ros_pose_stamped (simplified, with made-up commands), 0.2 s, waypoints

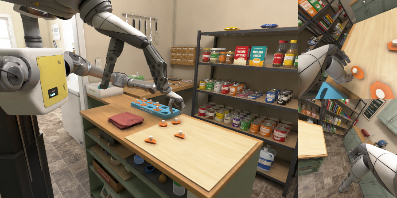R 532 -416 436, 0 0 -100, 100 0 0, 104, tips 9 -10 133, 25 112 135, 7 113 135, -11 113 131. L 745 317 90, 0 1 -100, -100 4 0, 38, tips 14 -23 134, 26 -78 135, 6 -77 135, -11 -43 71. Base. Camera 578 -809 515, -2 96 -28, 100 2 0
right_pose: {position: {x: 0.5324, y: -0.4160, z: 0.4357}, orientation: {x: -0.707, y: -0.708, z: 0.000, w: 0.002}}
right_gripper: {position: 0.1037}
right_thumb: {thumb_x: 0.0088, thumb_y: -0.0100, thumb_z: 0.1331}
right_index: {index_x: 0.0249, index_y: 0.1123, index_z: 0.1349}
right_middle: {middle_x: 0.0065, middle_y: 0.1127, middle_z: 0.1353}
right_ring: {ring_x: -0.0114, ring_y: 0.1131, ring_z: 0.1313}
left_pose: {position: {x: 0.7447, y: 0.3168, z: 0.0900}, orientation: {x: -0.691, y: 0.722, z: 0.003, w: 0.004}}
left_gripper: {position: 0.0379}
left_thumb: {thumb_x: 0.0141, thumb_y: -0.0234, thumb_z: 0.1339}
left_index: {index_x: 0.0255, index_y: -0.0778, index_z: 0.1353}
left_middle: {middle_x: 0.0063, middle_y: -0.0772, middle_z: 0.1355}
left_ring: {ring_x: -0.0108, ring_y: -0.0434, ring_z: 0.0712}
base: {forward: 0.0000, left: 0.0000, turn_left: 0.000}

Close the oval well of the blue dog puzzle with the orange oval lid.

right_pose: {position: {x: 0.5326, y: -0.4160, z: 0.4357}, orientation: {x: -0.707, y: -0.708, z: 0.001, w: 0.002}}
left_pose: {position: {x: 0.7457, y: 0.3123, z: 0.0832}, orientation: {x: -0.687, y: 0.727, z: 0.001, w: 0.001}}
left_gripper: {position: 0.0382}
left_thumb: {thumb_x: 0.0141, thumb_y: -0.0233, thumb_z: 0.1339}
left_index: {index_x: 0.0255, index_y: -0.0772, index_z: 0.1354}
left_middle: {middle_x: 0.0063, middle_y: -0.0770, middle_z: 0.1356}
left_ring: {ring_x: -0.0108, ring_y: -0.0436, ring_z: 0.0712}
